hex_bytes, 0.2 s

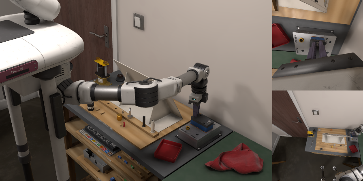R 290 908 1372, 0 100 1, 49 0 87, 11. Base. Camera 1018, 0 50 87, 100 0 0

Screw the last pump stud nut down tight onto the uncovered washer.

7FF80080080C812D33FF4800800800
